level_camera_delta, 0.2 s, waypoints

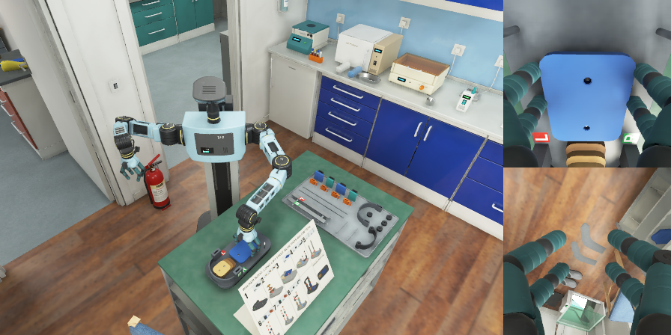R -595 1140 1202, 0 100 0, 97 0 -25, 37, tips 19 -26 131, 19 27 131, -19 27 131, -19 -27 131. L -27 1268 871, 0 100 0, 74 0 -67, 82, tips 19 49 131, 19 -49 131, -19 -49 131, -19 49 131. Base. Camera 1314, 0 67 74, 100 1 0

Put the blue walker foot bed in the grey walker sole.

R500500500500499499501t500499500i500500500m500500500r500500500 L500499500500500499519t500510500i500490500m500490500r500510500 B499501500
